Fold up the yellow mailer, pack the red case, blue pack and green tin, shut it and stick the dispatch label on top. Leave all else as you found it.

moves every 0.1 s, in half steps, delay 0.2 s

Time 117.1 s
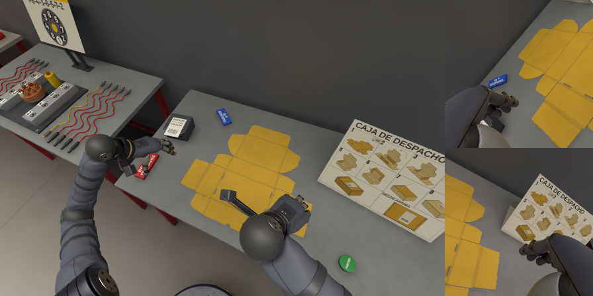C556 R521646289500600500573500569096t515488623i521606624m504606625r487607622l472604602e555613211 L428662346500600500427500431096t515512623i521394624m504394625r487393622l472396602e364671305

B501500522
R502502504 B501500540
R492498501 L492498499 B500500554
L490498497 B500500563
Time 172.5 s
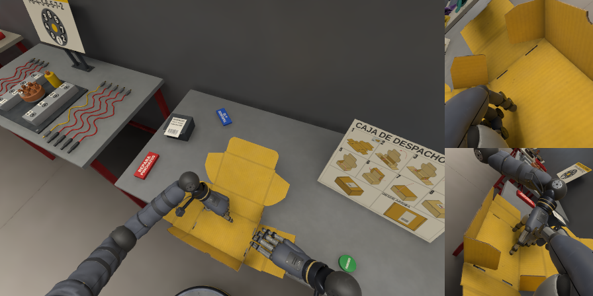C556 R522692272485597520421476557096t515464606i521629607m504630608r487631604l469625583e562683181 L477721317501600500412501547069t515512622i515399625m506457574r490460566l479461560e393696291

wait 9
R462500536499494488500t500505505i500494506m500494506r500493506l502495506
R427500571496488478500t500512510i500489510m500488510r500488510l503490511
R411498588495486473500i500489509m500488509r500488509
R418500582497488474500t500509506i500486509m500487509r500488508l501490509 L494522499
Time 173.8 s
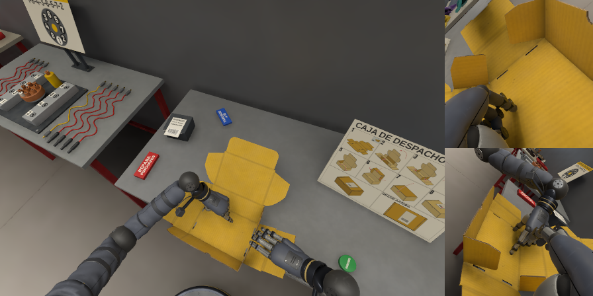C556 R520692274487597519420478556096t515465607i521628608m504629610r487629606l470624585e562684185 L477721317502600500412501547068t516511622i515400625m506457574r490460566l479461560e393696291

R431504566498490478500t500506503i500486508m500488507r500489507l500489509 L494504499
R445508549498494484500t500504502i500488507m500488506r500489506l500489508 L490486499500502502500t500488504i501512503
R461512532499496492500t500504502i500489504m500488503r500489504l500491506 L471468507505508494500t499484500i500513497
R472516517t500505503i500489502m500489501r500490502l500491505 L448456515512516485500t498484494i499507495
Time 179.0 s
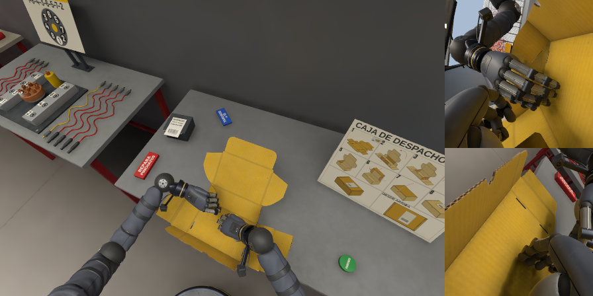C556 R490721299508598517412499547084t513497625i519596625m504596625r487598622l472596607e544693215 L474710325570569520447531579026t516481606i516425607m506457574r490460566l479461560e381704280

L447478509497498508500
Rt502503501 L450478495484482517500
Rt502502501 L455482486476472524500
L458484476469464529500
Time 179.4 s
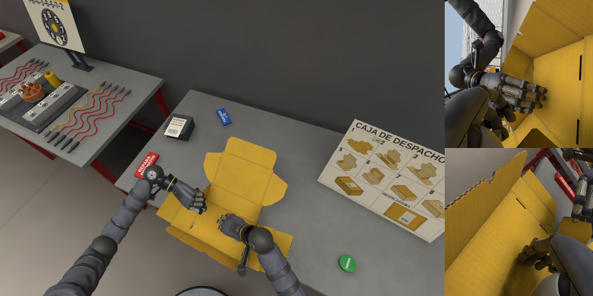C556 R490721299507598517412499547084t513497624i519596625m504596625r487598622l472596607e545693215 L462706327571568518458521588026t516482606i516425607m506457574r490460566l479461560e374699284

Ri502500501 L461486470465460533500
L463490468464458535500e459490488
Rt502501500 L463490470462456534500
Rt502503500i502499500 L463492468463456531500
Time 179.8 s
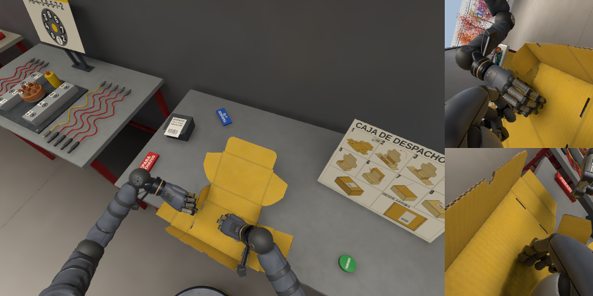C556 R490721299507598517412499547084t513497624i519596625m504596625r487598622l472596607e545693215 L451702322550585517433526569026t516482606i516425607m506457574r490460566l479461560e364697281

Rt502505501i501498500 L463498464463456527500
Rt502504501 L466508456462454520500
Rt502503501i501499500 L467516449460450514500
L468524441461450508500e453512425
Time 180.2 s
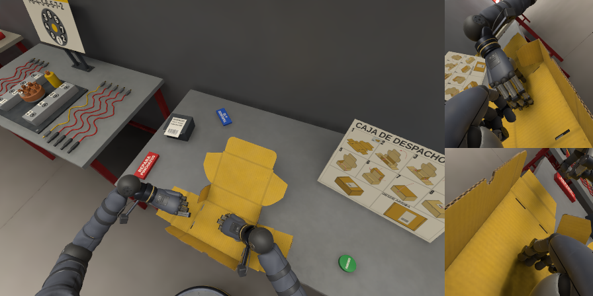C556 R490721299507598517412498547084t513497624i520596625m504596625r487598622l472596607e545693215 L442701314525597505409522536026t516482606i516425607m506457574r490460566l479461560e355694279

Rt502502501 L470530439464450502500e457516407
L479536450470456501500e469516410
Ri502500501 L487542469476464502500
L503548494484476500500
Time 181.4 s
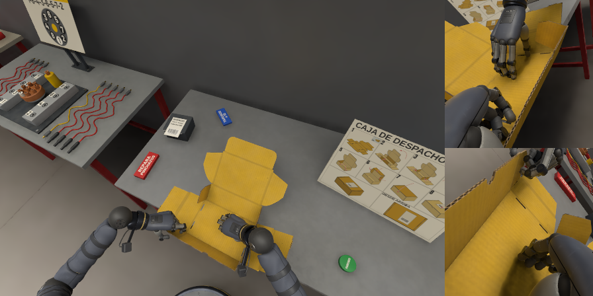C556 R490721299507598517412499547082t513498625i519597626m504593625r487598622l472596607e545693215 L435717297524595478405517473026t516482606i516425607m506457574r490460566l479461560e345700253

Rt502504501 L501502506
Rt502503501i502498500m500502500
Rt503503501 L501502506
Rt502502501i502499501
Rt502503500
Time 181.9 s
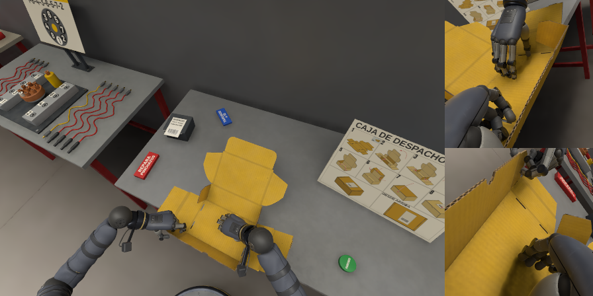C556 R490721299507598517412499547084t513497624i519596625m504595625r487598622l472596607e545693215 L435717298524595478405517473026t516482606i516425607m506457574r490460566l479461560e345700253

Rt502505501i501498501 L504500504500508496500
Rt502509501i501496501m500499500 L507494513505528486500
L510488519510544479500
L512484521513550475500
L516482522515550473500e536508544
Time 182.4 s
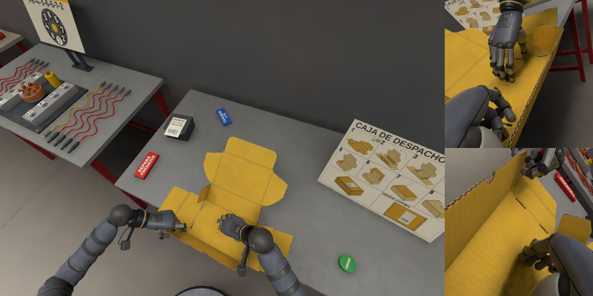C556 R490721299507598517412498547084t513497625i519596626m504596625r487598622l472596607e545693215 L435716298525594478404520478026t516482606i516425607m506457574r490460566l479461560e346699255

Rt502507501i502496500 L524480522519546474500e544512545
L534478519523544472500t501500500
Rt502506501i502497501 L543480514525540472500
Rt502505501i501498501m500501500 L548484507523538472500t500499500
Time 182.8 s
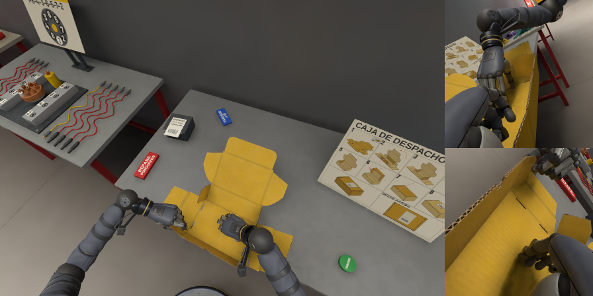C556 R490721299507598517412499547083t513497625i519596626m504595625r487598622l472596607e545693215 L438712302534591477409538516026t516482606i516425607m506457574r490460566l479461560e353701265

Rt502504501 L551490493517536472500
Rt502503500 L548496481513534471500
Rt502504501 L541504470509530473500t499499500
Rt502506501 L534510463506526477500t498499500
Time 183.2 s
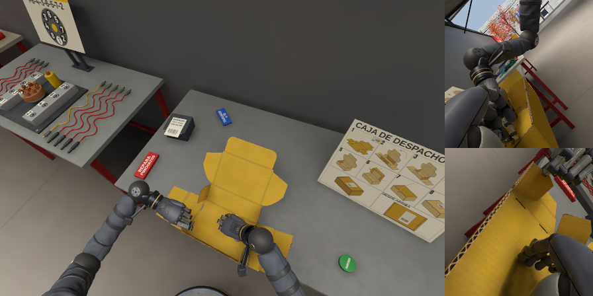C556 R490721299507598517412498547084t513497624i519596626m504595625r487598622l472596607e545693215 L447708303547586481428550549026t518482607i516425607m506457574r490460566l479461560e363703272

Rt502504501 L526514456506520482500
L517520453505516486500
Rt502504501 L509526453503514488500
L503520468501508494500
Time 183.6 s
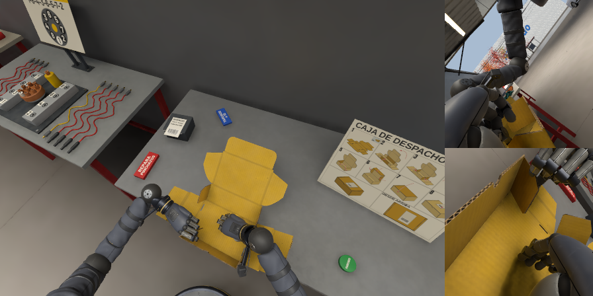C556 R490721299507598517412498547084t513497624i519596626m504596625r487598622l472596607e545693215 L456708294558577475453558567025t516481606i516425607m506457574r490460566l479461560e370707270

Rt502505501 L499498506500498502500
Rt502506501i502497501m500499500 L494482536497490510500t501500500
Rt503507501 L487478549495484514500
L481482550492480515500
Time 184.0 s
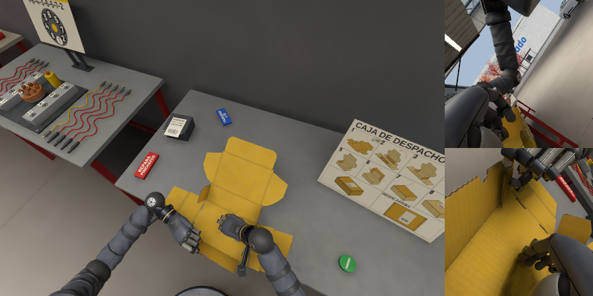C556 R490721299507598517412498547084t513497625i519596626m504596625r487598622l472596607e545693215 L457711288560575473459558570025t515481606i516425607m506457574r490460566l479461560e370708267

L473488546492478519500t501500500
L466490539494476522500
L461486528496480516500
Rt502506501i501497500 L460482516495482514500
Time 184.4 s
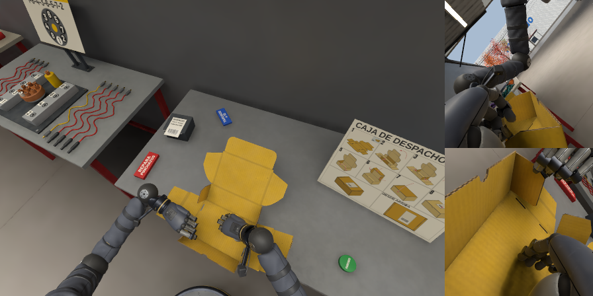C556 R490721299507598517412498547083t513497625i520597626m504595625r487598622l472596607e545693215 L453707298555581477443556561025t516481606i516425607m506457574r490460566l479461560e367705271

L468482501494476520500
Rt502505501 L479484486491466525500
Rt502504501i501498501m500501500 L491488473489458529500
Rt502503501 L502496464485454531500e465492468
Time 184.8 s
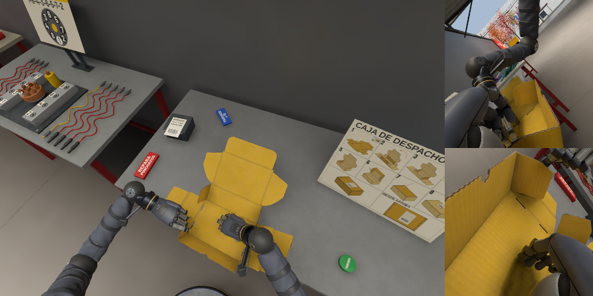C556 R490721299507598517412499547084t513497624i520596625m504595625r487598622l472596607e545693215 L444703301547587483427549548025t516481606i516425607m506457574r490460566l479461560e358701270

Ri502499500 L512510455481454528500e479502466
Rt502504500i502498500 L525524452480456522500
Rt502509501i501496501m500499500 L534536457480460516500
L539540474485468513500
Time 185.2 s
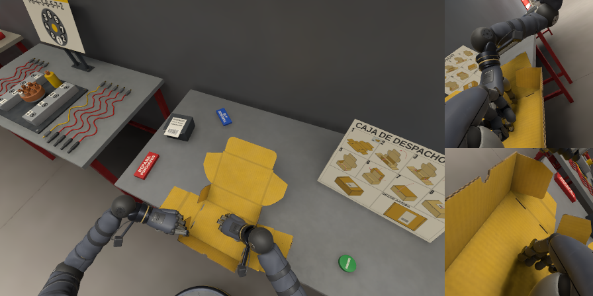C556 R490721299507598517412498547084t513497625i519596626m504596625r487598622l472596607e545693215 L443703293532594487407534516025t516481606i516425607m506457574r490460566l479461560e350699264

Rt502507501i501497501 L539538496489478509500
Rt503505501i502497500 L535530515493486505500
Rt503503501i502498500m500501500 L531516531498490504500
L528502541502490504500
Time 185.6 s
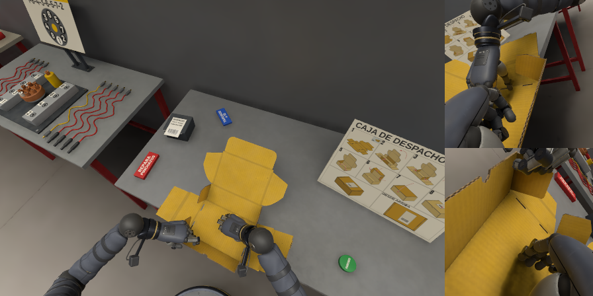C556 R490721299507598517412499547083t512498624i519597626m504595625r487598622l472596607e545693215 L451710287526595483404525490025t517481606i516425607m506457574r490460566l479461560e353704259

Rt502502501 L526490545506488505500
Ri501499501 L520488538506490505500t499500500
Rt502502500 L512494523
Rt502504501i501498501 L503498510500498500500
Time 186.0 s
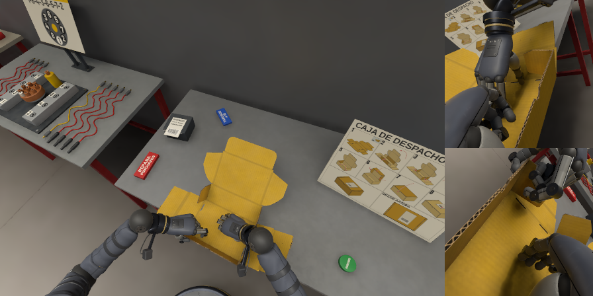C556 R490721299507598517412499547084t513497625i519596625m504596625r487598622l472596607e545693215 L456711294524596486404522482026t517481607i516425607m506457574r490460566l479461560e360706264

Rt502509501i501496501m500499500
L502502504
Rt503510501i502495501m500498500 L498502496500504500500e500502496
L486496479498512500500t498500499e487498491
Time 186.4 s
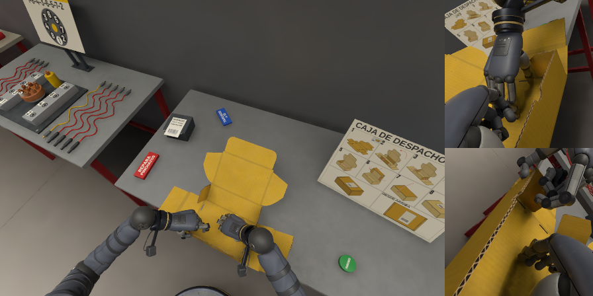C556 R490721299507598517412498547084t512497625i519596626m504596625r487598622l472596607e545693215 L458710297524596487404521480026t517482607i516425607m506457574r490460566l479461560e362706266

Rt503508501i502496500 L473486469496518498500
Rt502506501i501497500m500501500 L466468479498518498500t500500499
Rt502504501 L456458500502518498500t501500500
Rt502503501i501498501m500502500 L441462526504520498500
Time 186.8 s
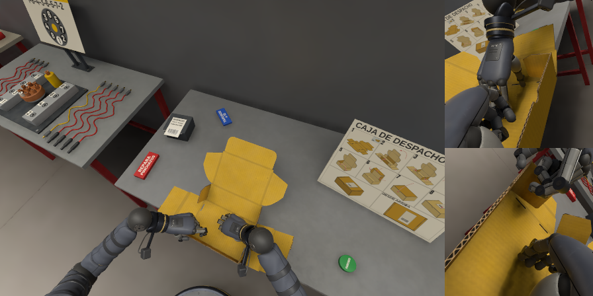C556 R490721299507598517412499547083t513498624i520597625m504594625r487598622l472596607e545693215 L455708292524596485403522487026t515482606i516425607m506457574r490460566l479461560e359705264

L429478549503524494500e461470510
Rt502502501 L417500568501526486500e466478497
Rt502503500 L412522580502528480500e475486491
Rt503507501i502497501m500499500 L411540586500528476500e490494499
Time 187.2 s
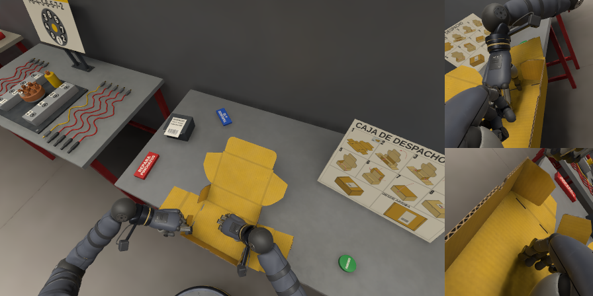C556 R490721299507598517412499547084t513497625i519596625m504596625r487598622l472596607e545693215 L442701296524596484403525502026t516481606i516425607m506457574r490460566l479461560e351698267

Rt503512501i502495501m500498500 L417552584499526474500
Rt503510501 L424560579499524474500
Rt502508501i501496500 L435564566500520478500
Rt502505501i501497500m500501500 L453568550499514486500
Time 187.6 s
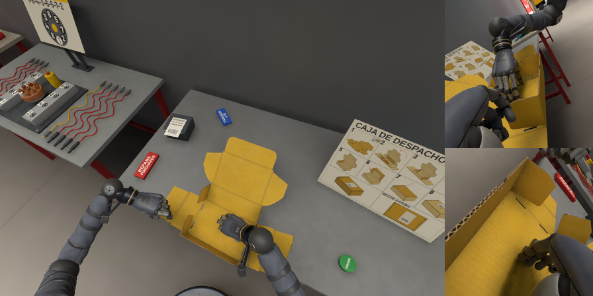C556 R490721299507598517412498547084t513497624i519596626m504595625r487598622l472596607e545693215 L426706311535591479410539519026t516481606i516425607m506457574r490460566l479461560e348697267

Rt502504501 L475568530499510492500
Rt502503501i501498501m500502500 L499560512
L520544496
Rt502502501i502499501 L536526485
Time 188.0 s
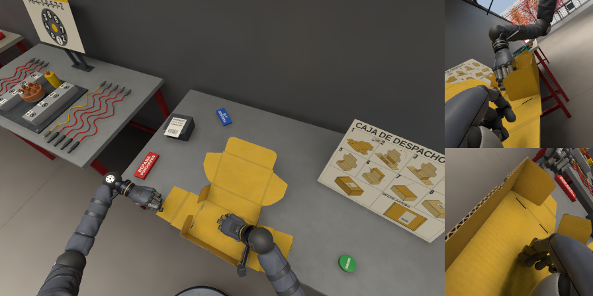C556 R490721299507598517412499547084t513497624i519596625m504595625r487598622l472596607e545693215 L413720323547584473421553530026t516481606i516425607m506457574r490460566l479461560e353697272

Rt502503500 L540500484
Rt503506501i502498501m500499500 L529460493
Rt503510501i501495501m500498500 L519430496
Rt502509501i501496500 L517418496t501500500
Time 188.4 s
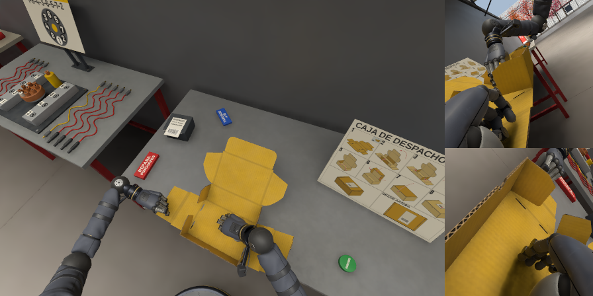C556 R490721299507598517412498547084t513497625i519596626m504596625r487598622l472596607e545693215 L418726321546584473421553531026t516481606i516425607m506457574r490460566l479461560e356700271

Rt502507501 L523420492
Rt502505501i501497500m500501500 L531424487
Rt503504501i502498501 L540430482
Rt502503501 L548438479
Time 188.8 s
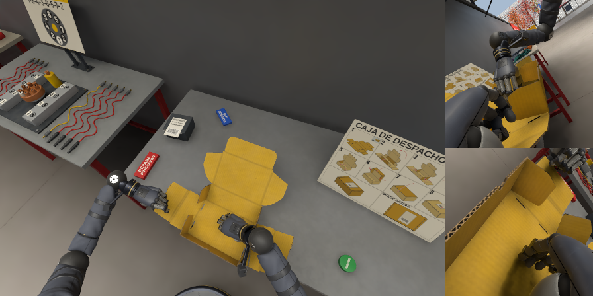C556 R490721299507598517412499547083t513497624i519597625m504594625r487598622l472596607e545693215 L423709318546585473421553531026t517482606i516425607m506457574r490460566l479461560e354698272

Ri502499501m500501500 L555444475
Rt502502500 L561452472
Rt502503500 L565460468
Rt502504501i501498500 L570468467
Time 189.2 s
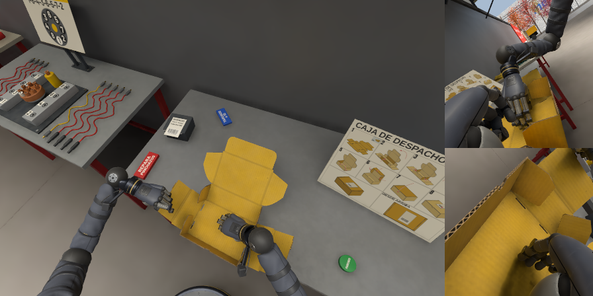C556 R490721299507598517412498547084t513497624i520596626m504595625r487598622l472596607e545693215 L432695313546585473421552531026t517482606i516425607m506457574r490460566l479461560e356697275

Ri501499500 L546482478
Rt502503501 L487506513t500499500
Rt503502500 L436530540
L419550548
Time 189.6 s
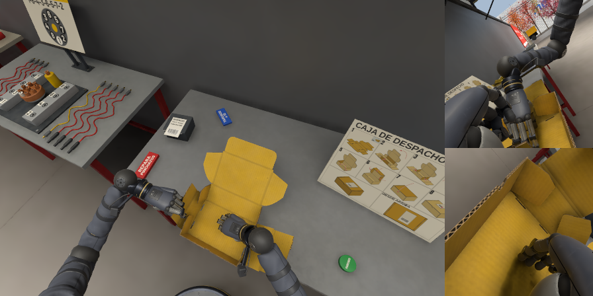C556 R490721299507598517412498547084t513497624i519596625m504596625r487598622l472596607e545693215 L445688306546585473421552531026t517482606i516425607m506457574r490460566l479461560e361698278

L425564543t499500500
L434574540
Rt502502501i502500500 L442564535500500502500
Rm500501500 L449524527502496504500
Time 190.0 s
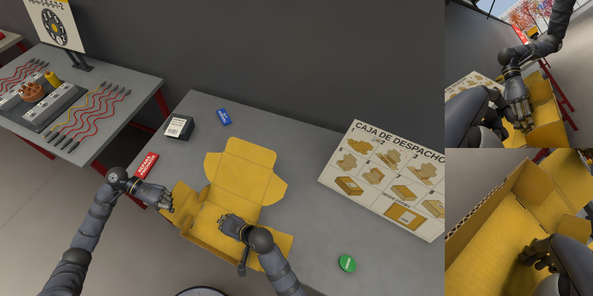C556 R490721299507598517412498547084t513496624i519596625m504596625r487598622l472596607e545693215 L432695314546584473421553530025t517481606i516425607m506457574r490460566l479461560e355697275

L462488520503488510500
L484472519504476519500
L508470517504468524500
L526472519505460529500
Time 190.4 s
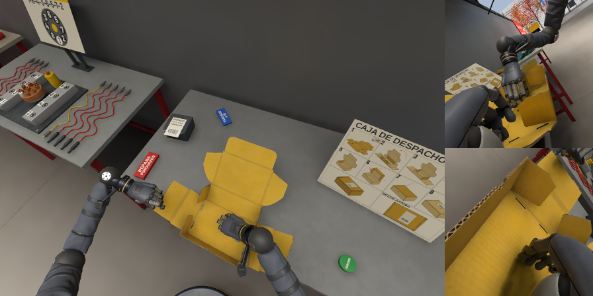C556 R490721299507598517412498547085t513496624i520596625m504596625r487598622l472596607e545693215 L419703320545586476418551528025t516481606i516425607m506457574r490460566l479461560e351695273

L534472519507456531500
L538470518507454533500
L538470518507454531500
L540470518507454531500
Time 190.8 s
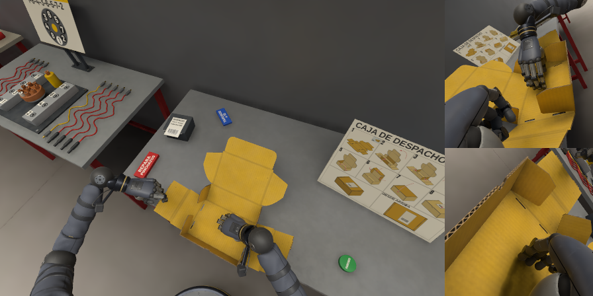C556 R490721299507598517412499547085t513497624i520596625m504596625r487598622l472596607e545693215 L422696324531595490405531504025t516481606i516425607m506457574r490460566l479461560e346690274

L532474517506462525500
L519486512503478512500
hold
hold
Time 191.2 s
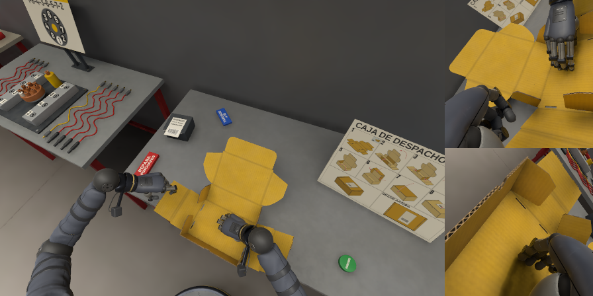C556 R490721299507598517412499547085t513497624i520596625m504596625r487598622l472596607e545693215 L428690327512599501403512477025t516481606i516425607m506457574r490460566l479461560e346683282

hold
Lt500501501i500499501
Lt501507508i499489505m499497509r500500503
Lt501522514i500469507m498480531r499496520l501502509
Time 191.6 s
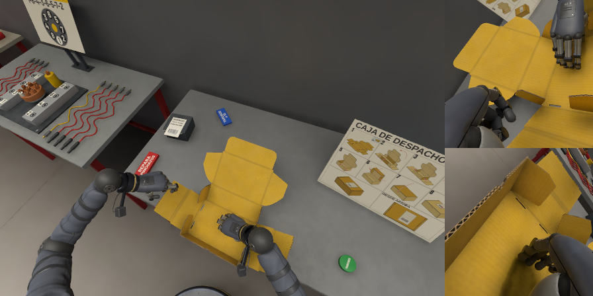C556 R490721299507598517412499547085t513497624i520597625m504596625r487598622l472596607e545693215 L430689328509600503405509471026t516481606i516425607m506457574r490460566l479461560e346683283

Lt500538509i503456501m498443539r496464546l498486536
Lt497545493i505460494m499421522r495425539l493446543
Lt497533486i505477492m500439503r498421516l490418515
Lt498516489r502450495l492433490
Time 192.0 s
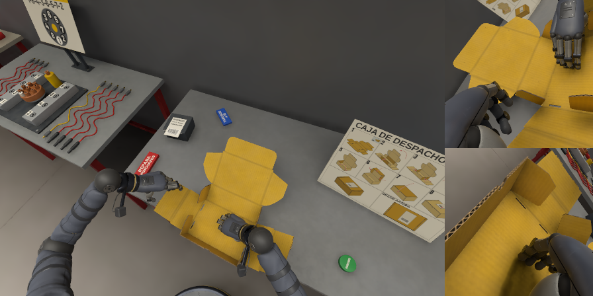C556 R490721299507598517412499547085t513497624i520597625m504596625r487598622l472596607e545693215 L430689328509600503405509471094t517512620i517386613m504420614r488443605l478457586e346683283

Lt500506494i501497498m500488495l498468482
Lt501502498r501490494l500491491
L512502505495494506500t501498502i500500501m500498500r500497499l501498497
L539502510488476517500t500493505i500504503m500503502
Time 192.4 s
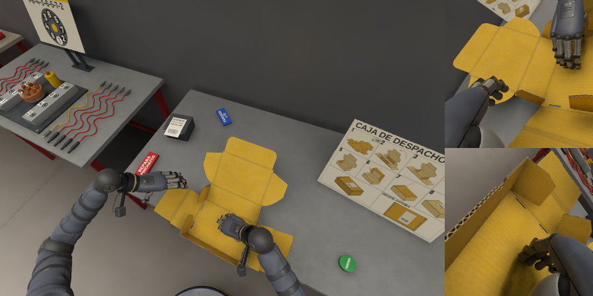C556 R490721299507598517412499547085t513497624i520597625m504596625r487598622l472596607e545693215 L430689328509600503405509471096t515536607i521371607m504372609r488376608l469379588e346683283

L565500514481462526500t500497502i500502502m500502501
L575498515479456530500t500491505i500506504m500504502e607494575
L573498515479454530500t500501500i500500501m500501502
L571500515479456530500t500497502i500502501m500501501e604470563
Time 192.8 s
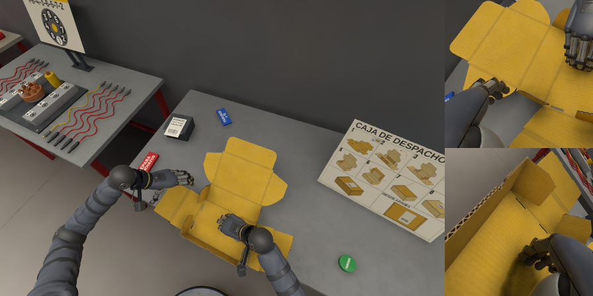C556 R490721299507598517412499547085t513497624i520596625m504596625r487598622l472596607e545693215 L438689329496600493412493453096t515532610i521373609m504372610r488373608l471380590e355682291

L569504517479458528500t500504498i500499500e587448559
L562510520479460526500e575444550
L556520524480464524500e567450537
L548534527480472520500e558454528
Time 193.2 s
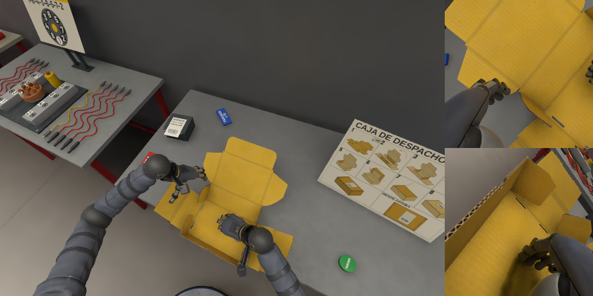C556 R490721299507598517412499547085t513497624i520597625m504596625r487598622l472596607e544693215 L452689331479594473436466431096t515530611i521374611m504374612r488374608l471380590e378675305

L534536525483480514500e542466518
L517522516491490507500e521484508
hold
hold
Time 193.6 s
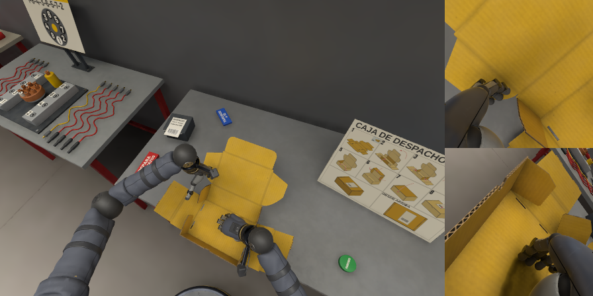C556 R490721299507598517412499547085t513497624i520597625m504596625r487598622l472596607e545693215 L460694335473586457455449427096t515532610i521374611m504374612r488374608l471380590e391666312

L500502504
L500506502
L495516493e484496500
L489524487498502500500e474496499
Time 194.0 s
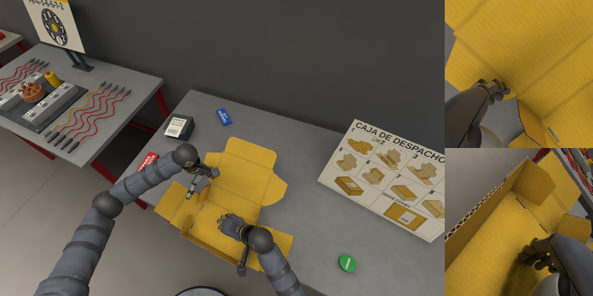C556 R490721299507598517412499547085t513497624i520597625m504596625r487598622l472596607e545693215 L461695335473586456456449426096t515532610i521374611m504374612r488374608l471380590e391665312

L488526483e474502497
L488526479
L488528477
L486530475
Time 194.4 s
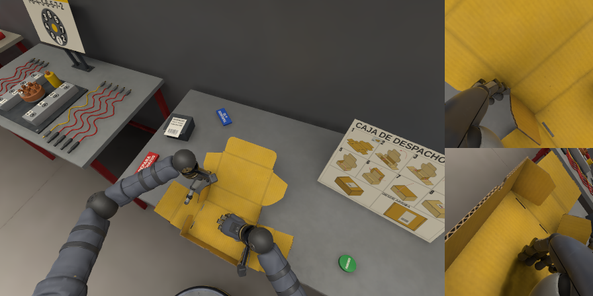C556 R490721299507598517412499547085t513497624i520596625m504596625r487598622l472596607e545693215 L458699331473586456455449427096t515532610i521374611m504374612r488374608l471380589e387665312

L483532472
L485528468500500500500
L487518467502496496500
L491510465505492494500i499501500
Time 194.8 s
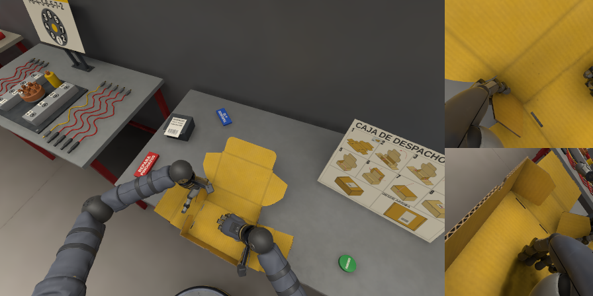C556 R490721299507598517412499547085t513497624i520597625m504596625r487598622l472596607e545693215 L455705325473586456455449427096t515532610i522374611m503373611r488374608l471380589e381669310

L491510465503492492500m501500501
L493512467503492492500
L493514469503492490500
L493516469501492488500
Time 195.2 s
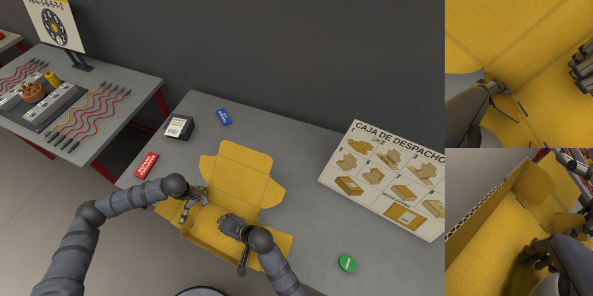C556 R490721299507598517412499547085t513497624i520597625m504596625r487598622l472596607e545693215 L453707317480589458456454423096t515532610i521374610m504373611r488374608l471380589e375672307

L491522469501494488500
L493524471503496488500
L491526473505498490500m502502501
L492526479509500493500m503503501
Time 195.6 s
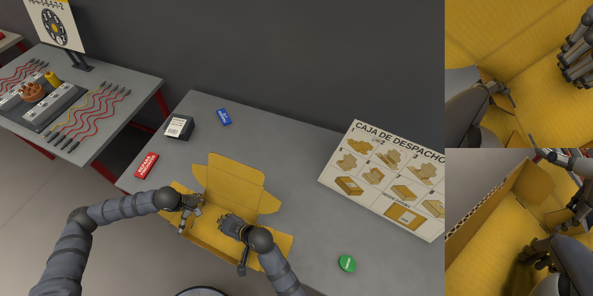C556 R490721299507598517412499547085t513497624i520596625m504596625r487598622l472596607e545693215 L451711310490591460457460419096t515532610i521374610m502372611r488374608l471380589e368675303

L497522492513500491500e476514478
L502514502513500491500t500495504i499506505m502509506r500505505l501507507
L503506506504500496500t500496504i499511509m502513510r500511509l501512510
L503502510498502502500t499498501i499512509m502513509r500511509
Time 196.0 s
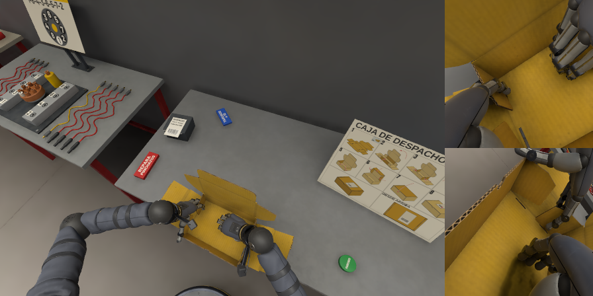C556 R490721299507598517412499547085t513497624i520597625m504596625r487598622l472596607e545693215 L450715307496594467455468416096t515533610i522374610m502373611r488374608l471380589e361677298

L505502511496502504500t499497502i500506504m502505503r500505504l501500500
L503500508496500504500t499493504i499500498m502499497
L503498508494500503500l500497498
L503496510494500503500t500491505i499501500m502501500r499504502l500503502
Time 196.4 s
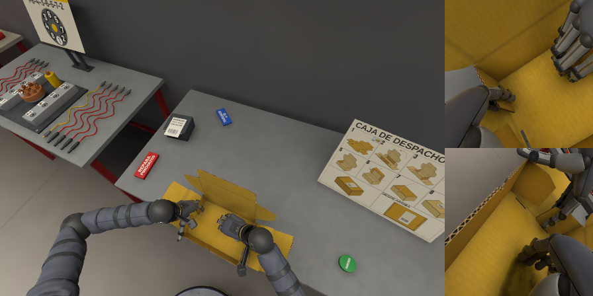C556 R490721299507598517412499547085t512497624i519597625m504596625r487598622l472596607e544693215 L450714308495594467455469416096t516533610i522385619m502383619r488384617l472388597e362677298

L505496513493502505500
L505498511
L503500506496500502500t500495502i500503502m502502502r500503501l500502502
Lt500494503i500504502m502502502r500502501
